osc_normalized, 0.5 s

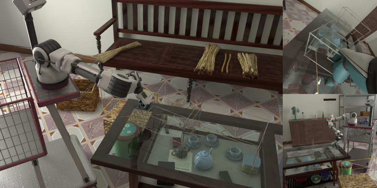R 779 -214 69, -8 13 -99, 50 -85 -15, 8, tips 15 17 124, 21 42 65, 5 38 64, -8 25 67. Camera 92 -1503 1155, 38 74 -55, 89 -46 -1

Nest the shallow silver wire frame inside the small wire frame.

[0.294, -0.495, -0.031, 0.000, 0.000, -0.001, 0.77, 0.000, 0.000, 0.000, -0.007, 0.007, -0.007, 0.000, 0.018, 0.000, 0.000, 0.000, 0.000]
